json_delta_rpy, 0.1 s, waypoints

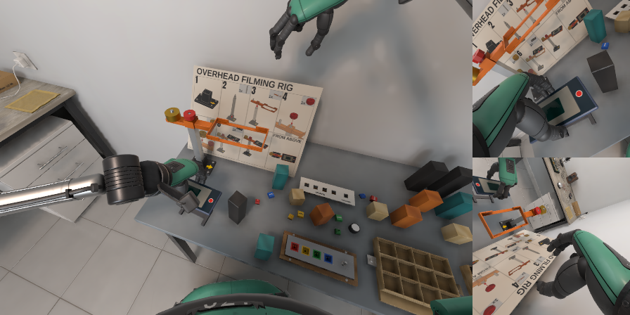R 566 -182 383, 34 2 -94, 0 100 2, 59, tips 15 10 124, 24 84 126, 6 84 126, -10 40 66, -22 39 60. L 369 83 122, 0 0 -100, -87 49 0, 64, tips 15 -6 125, 23 -85 125, 6 -86 125, -10 -41 57, -22 -41 51. Base. Head -5 46. Camera 115 -7 564, 63 -6 -78, -9 -100 1

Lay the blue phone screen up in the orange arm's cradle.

{"right": {"position": {"x": -0.3, "y": 0.3, "z": -0.7}, "grip": 0.62, "thumb": {"thumb_x": 0.1, "thumb_y": -0.1, "thumb_z": 0.0}, "index": {"index_x": 0.0, "index_y": 0.2, "index_z": 0.0}, "middle": {"middle_x": 0.0, "middle_y": 0.2, "middle_z": 0.0}, "ring": {"ring_x": 0.0, "ring_y": 0.1, "ring_z": -0.6}, "little": {"little_x": 0.2, "little_y": -0.1, "little_z": 0.0}}, "left": {"position": {"x": 27.2, "y": -31.2, "z": 100.1}, "rotation": {"roll": 0.1, "pitch": -0.1, "yaw": -0.6}, "grip": 0.52, "thumb": {"thumb_x": 0.9, "thumb_y": -28.9, "thumb_z": -3.1}, "index": {"index_x": -1.0, "index_y": 15.6, "index_z": -1.7}, "middle": {"middle_x": -0.9, "middle_y": 15.5, "middle_z": -2.9}, "ring": {"ring_x": -0.3, "ring_y": 0.0, "ring_z": 0.1}, "little": {"little_x": 0.2, "little_y": -0.7, "little_z": -0.7}}, "base": {"forward": -0.3, "left": 0.1, "turn_left": 0.0}, "head": {"pan": 0.2, "tilt": -0.2}}
